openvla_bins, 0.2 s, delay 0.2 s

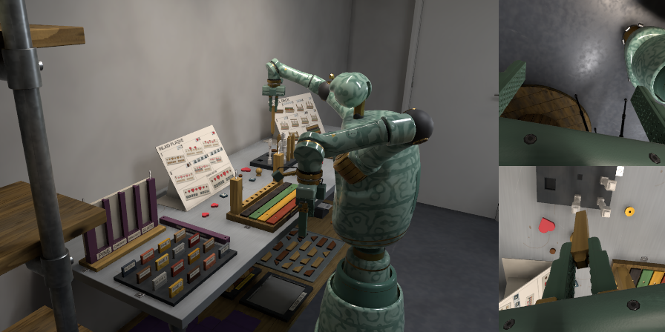R 122 -291 2252, 0 93 37, 98 8 -19, 15. L 156 153 1207, -1 94 34, 29 -33 90, 110. Base. Camera 839, 0 -94 -35

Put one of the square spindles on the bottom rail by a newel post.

118 140 94 128 112 122 18 128 128 128 128 128 128 255 128 128 128
